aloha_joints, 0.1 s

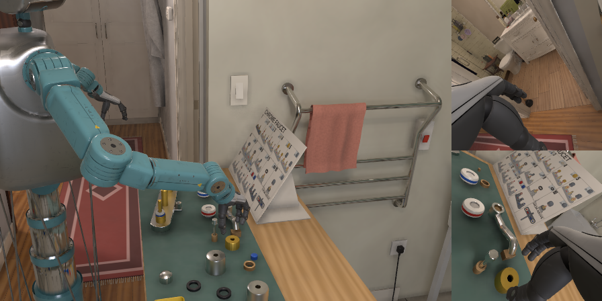R joints 3 65 -18 81 84 -36 -27, 418 -497 82, 0 1 -100, 96 27 0, 59, tips 15 10 124, 24 83 125, 7 84 125. L joints 49 79 -80 131 23 -62 83, 371 335 162, 0 0 -100, -98 -20 0, 96, tips 15 12 123, 21 -106 124, 4 -106 125. Torso joints 481. Base. Camera -210 -1383 780, 52 76 -39, 83 -55 2
[0.850, 1.372, -1.389, 2.280, 0.403, -1.082, 1.449, 1.00, 0.015, 0.012, 0.123, 0.021, -0.106, 0.124, 0.004, -0.106, 0.125, 0.056, 1.137, -0.320, 1.412, 1.465, -0.637, -0.469, 0.61, 0.015, 0.010, 0.124, 0.024, 0.083, 0.125, 0.007, 0.084, 0.125, 0.481, 0.000, 0.000, 0.000]

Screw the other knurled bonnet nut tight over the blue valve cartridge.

[0.851, 1.372, -1.389, 2.280, 0.403, -1.082, 1.449, 1.00, 0.015, 0.012, 0.123, 0.021, -0.106, 0.124, 0.004, -0.106, 0.125, 0.064, 1.125, -0.321, 1.388, 1.472, -0.638, -0.500, 0.61, 0.014, 0.009, 0.124, 0.024, 0.084, 0.125, 0.007, 0.084, 0.125, 0.481, 0.000, 0.000, 0.000]
